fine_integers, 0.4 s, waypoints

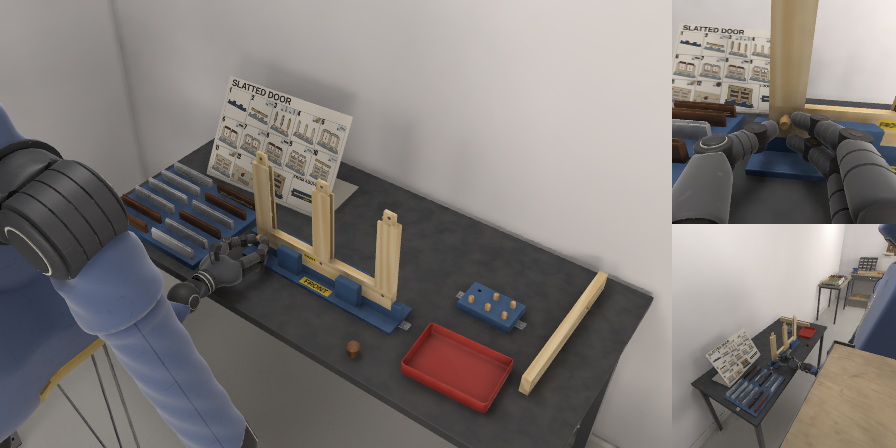R 707 27 49, 100 3 -6, 3 -100 0, 12, tips 0 -18 176, 15 17 177, -15 14 177. Base. Camera -350 -1003 1331, 62 45 -64, 59 -80 0
70717,2742,4904,-22699,-387,-21413,1162,0,-1840,17647,1517,1744,17734,-1517,1400,17692,0,0,0

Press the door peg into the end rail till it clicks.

68606,1460,5320,-22608,357,-22153,1395,0,-1944,17647,1517,1727,17724,-1517,1707,17776,-3,-4,-2
